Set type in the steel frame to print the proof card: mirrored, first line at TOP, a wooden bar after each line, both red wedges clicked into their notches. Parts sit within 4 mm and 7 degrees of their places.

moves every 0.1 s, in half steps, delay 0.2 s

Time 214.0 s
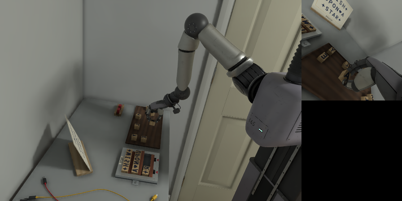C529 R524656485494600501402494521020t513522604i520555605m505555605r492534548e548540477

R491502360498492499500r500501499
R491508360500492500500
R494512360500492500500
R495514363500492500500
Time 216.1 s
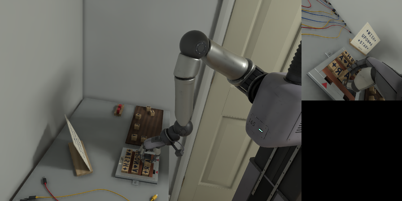C529 R520664426495600501400495508020t513522604i520555605m505555605r492536547e541547433

R501508491t501507499i500497500m500496499
Rt500502500i500499500m500499500
R500506496t500499500i500501500m500501500
R500504496500500500500t500499500i500503500m500503500
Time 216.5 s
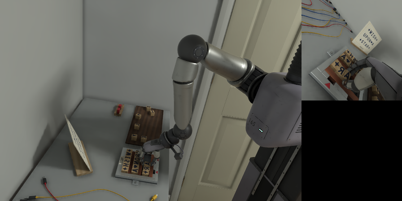C529 R520666425495600501400495508020t513522604i520555605m505555605r492536547e540550432

R502502497t500498500i500504500m500505501
R502498497i500504500
R501494498i500504500m500504501
R500486500m500504501
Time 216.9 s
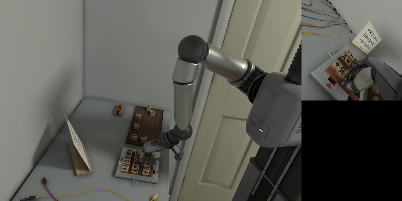C529 R520666425494600501401494508024t513519605i520556605m505556605r492536547e540551431

R500478500m500505500
R501474505500506500500i500501500r500499502
R503472515500514500500m500501500r500499504
R505478535500524500500r500498505
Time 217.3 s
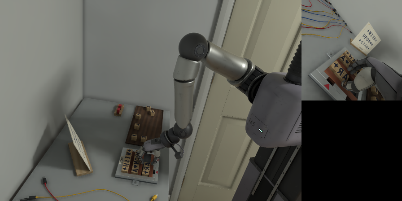C529 R520664425495600501401494508029t513518605i520560605m505560605r492536547e541549432

R503484558500532500500r500499505
R505488586500538500500m500499500r500500504
R506486608500540500500r500500503
R509486623500540500500
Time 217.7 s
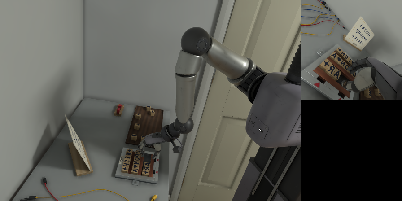C529 R520660432495600501403495523030t513518605i520560605m505561606r492534553e542545434

R509486631500540500500
R510488633502540501500
R509492635502540501500
R509494635502540501500
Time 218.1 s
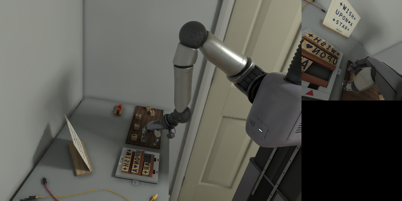C529 R522658453495600502411495545029t513518605i520560605m505560605r492534555e541543445

R509496635500540500500
R509498635500540500500e513500580
R510502633500540500500e514504575
R508504632503540499500e513508568
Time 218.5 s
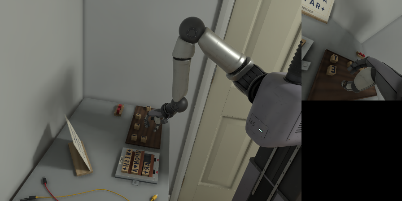C529 R523657476496600503424495565029t513518605i520560605m505560605r492534555e542542459

R507508634503540499500e511514560
R507510634502540501500e510518554
R508512632500540500500
R508510621500540500500
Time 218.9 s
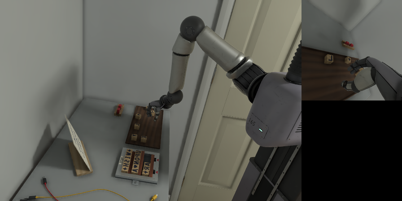C529 R524659500497600504442495581029t513518605i520560605m505560605r492534555e545542472

R506508604500538500500
R506506577502534501500
R504504553502530501500
R502502532502522501500
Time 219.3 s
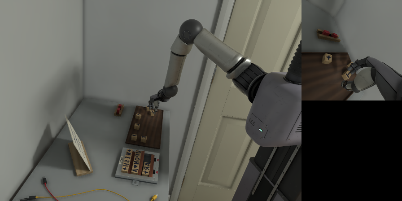C529 R525661520498600504462495592029t513518605i520560605m505560605r492534555e546546478

R502500517501514498500
hold
hold
hold
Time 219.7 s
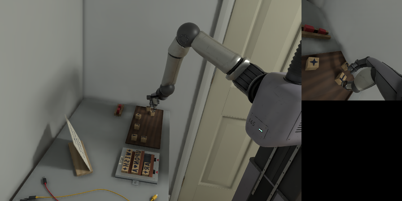C529 R526662526498600505473495596029t513518605i520560605m505560605r492534555e544550477

hold
R500508500502502501500
R501516498501504503500
R501524498
R501524498
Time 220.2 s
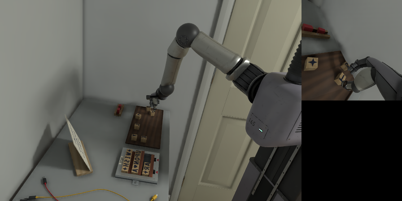C529 R526662526499600505474495596029t513518605i520560605m505560605r492534555e543550476

R501522498
R499518497
hold
hold
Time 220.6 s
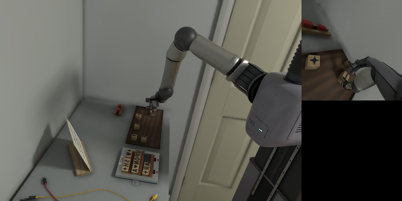C529 R526666526498600505476494597029t513518605i520560605m505560605r492534555e542554478

R501500498
Rt500506500i500496500m500495500
hold
Rt500506500i500496500m500494500
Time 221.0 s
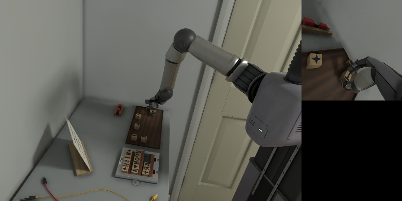C529 R526668526498600505476494597029t513518605i520560605m505560605r492534555e542555478

Rt500501499i500495500m500499499
Rt500504499i500499500m500498499
Rt501509497i500498499m500496498r500500499
Rt501511498i500498499r500500497
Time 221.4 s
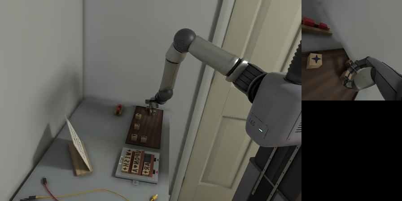C529 R526668526498600505476494597022t513521605i520556606m505556605r492534555e542555478

R501492498i499497499
R501482498i499496499m500495499
R501468498t500508498r500500498
R503458499500502500500r500500498
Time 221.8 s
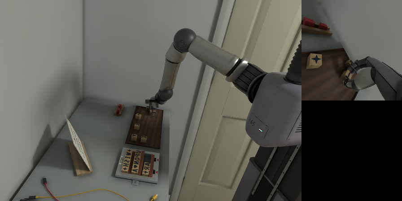C529 R526667526498600505476494597020t513523605i520557605m505556605r492534552e542555478

R501456494500508500500
R500460488501516498500m500495498r500500498
R499470474501528498500
R502480462501538498500
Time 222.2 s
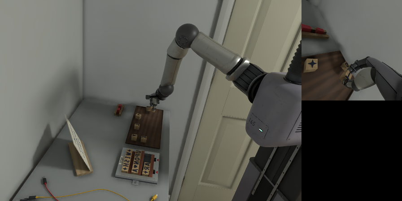C529 R526661526498600505479495598020t513523605i519557605m505556606r492534550e542550475

R500488449500540500500r500501498
R496492440501538503500e477642259
R490494427501536503500
R490494411499538502500
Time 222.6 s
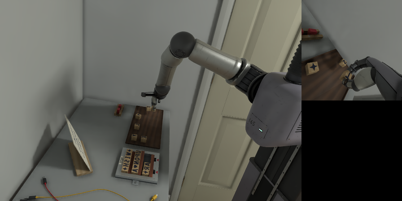C529 R526657520501600506500494600020t513523605i519556605m505556605r492534548e536554454

R495494402498542499500r499501499
R499492402498546499500
R499492402500550500500e542514429
R498492404500550500500e523470460
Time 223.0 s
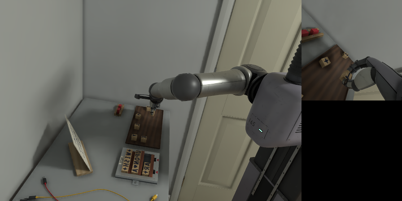C529 R524657508500600505519495598020t513523605i519556605m505556605r492535547e540577420

R497494403501550498500
R496494405501548498500
R496496405502548501500e502444501
R496496405502548501500e498444508
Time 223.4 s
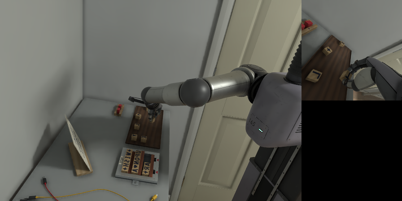C529 R524656489503600505549495587020t513523605i519556605m505556605r491536547e545577410

R496498405500548500500e500452507
R496502405500548500500e499464509
R496504405500548500500e496468514
R496504405500548500500e494470518
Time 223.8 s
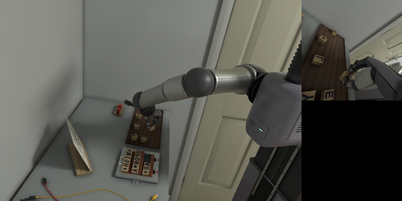C529 R523656473504600504571494570020t513523605i519556605m505556605r491536547e546568410

R497506406500548500500e490478522
R497508406500548500500e489482523
R498510404500548500500e486484529
R496510405499548502500e487488527
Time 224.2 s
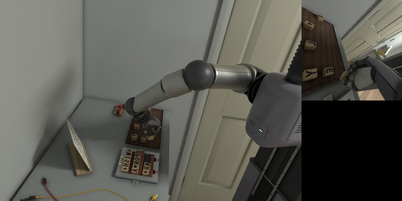C529 R522657459505600504586494550020t513523605i519556605m505556605r491536547e545564412

R496510407499548502500e489492523
R497508417499548502500e491500516
R499506430498546499500e492508509
R499506446498540499500
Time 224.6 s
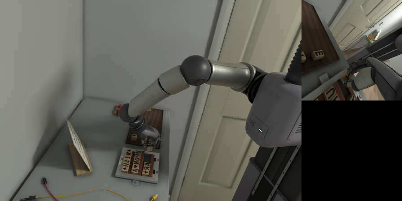C529 R521659442505600502597494524020t513523605i519556605m505556605r491536547e543562416

R499504462498534499500
R502502478500524500500
R503500488500514500500
R503500495
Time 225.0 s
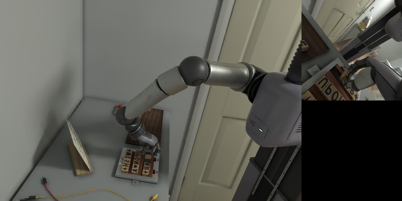C529 R520660432506600500600494499020t513523605i519556605m505556605r491536547e542563418

R502500497499504502500
hold
hold
R502498501500500500500
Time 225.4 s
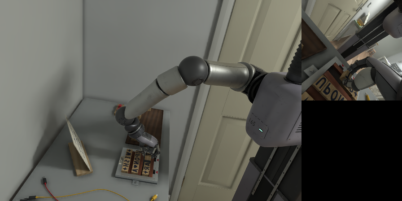C529 R520660431506600500600494492020t513523605i519556605m505556605r491536547e542563418

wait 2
R503504499
R502512501500498500500
R502522501
R501528498
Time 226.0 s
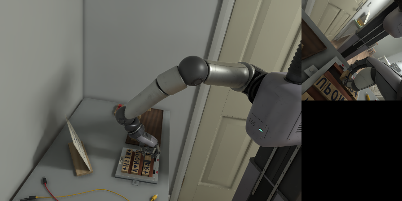C529 R520661431506600500600494492020t513523605i519556605m505556605r491536547e541563418

R502528497
R501524494
R502516492
R503516490t500506499i500497500m500496499
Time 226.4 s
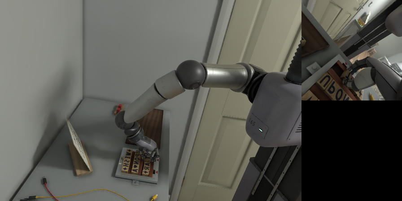C529 R520665431506600500600494493020t513523604i519557605m505556605r491536547e541567419

R500508493t500502500i500499500m500499500
Rt500499500i500501500m500501500
Rt499497500i500502500m500502500
R501502498t499496500i500502500m500502500
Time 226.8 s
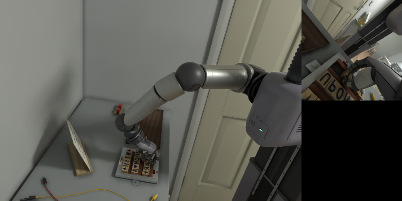C529 R520667430506600500600494493021t514524604i520557606m505557606r491536547e540568419

R501496498500500500500
R501490498
R501482498t498496500i500499499
R500474500i500500499m500501499r500499502
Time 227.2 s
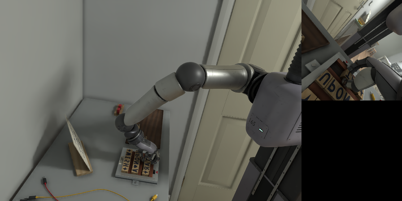C529 R520667429505600500600495493025t514521604i520560606m505559606r491536547e540568419

R501472505502498501500r500499504
R503472515503496499500i500501500r501499504
R501478533504494500500r501499505
R501484554504492500500r500499505
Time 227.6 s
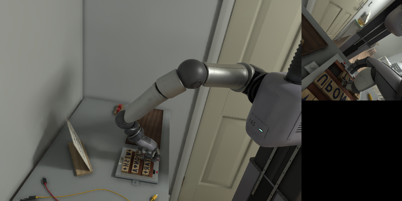C529 R520663430505600500600495493028t513519604i520559605m505560605r491535548e541565418

R502486580507492500500
R500486602507492500500
R501486617507490500500
R502488624507490500500
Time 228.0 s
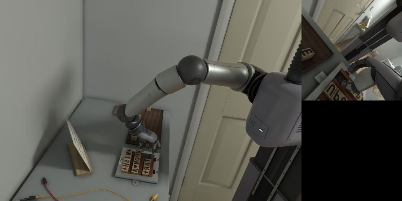C529 R520660438505600503600495497029t513518604i520560605m505560605r491533554e541563420

R502490627509490501500
R502492627509490501500
R502492627509490501500
R502494627509490501500
